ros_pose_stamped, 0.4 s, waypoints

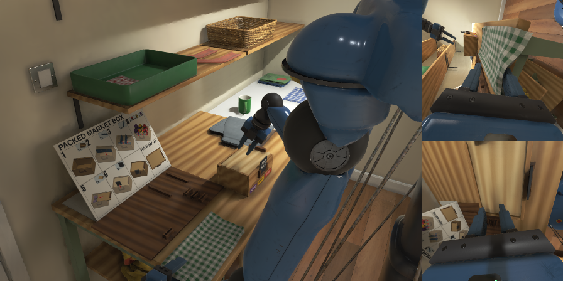R 463 -363 171, 40 0 -91, -91 0 -40, 30. L 420 138 26, 0 -96 -29, 0 29 -96, 49. Base. Camera 3 654 815, 45 -75 -48, -86 -52 0
right_pose: {position: {x: 0.4630, y: -0.3632, z: 0.1709}, orientation: {x: -0.694, y: 0.690, z: -0.145, w: 0.147}}
right_gripper: {position: 0.0298}
left_pose: {position: {x: 0.4197, y: 0.1376, z: 0.0257}, orientation: {x: 0.001, y: -0.804, z: 0.595, w: 0.001}}
left_gripper: {position: 0.0495}
base: {forward: 0.0000, left: 0.0000, turn_left: 0.000}

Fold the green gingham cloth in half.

right_pose: {position: {x: 0.4630, y: -0.3634, z: 0.1710}, orientation: {x: -0.695, y: 0.692, z: -0.138, w: 0.142}}
left_pose: {position: {x: 0.4187, y: 0.1393, z: 0.0197}, orientation: {x: 0.000, y: -0.805, z: 0.593, w: 0.000}}
left_gripper: {position: 0.0245}
base: {forward: 0.0000, left: 0.0002, turn_left: 0.000}
